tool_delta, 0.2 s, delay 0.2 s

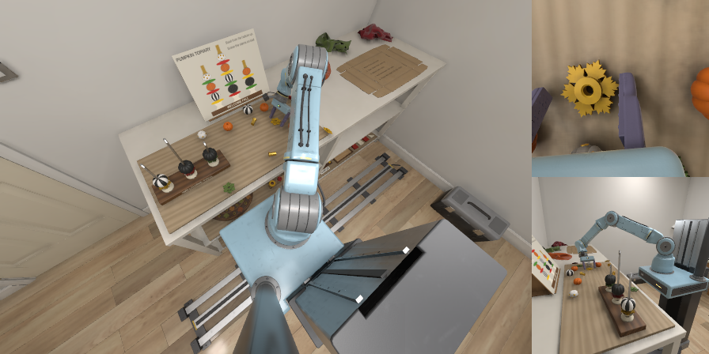R 33 672 705, -41 84 -37, -67 0 74, 69. Camera 702, 0 89 46, 100 0 0

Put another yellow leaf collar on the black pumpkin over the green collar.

R499495502500500500500
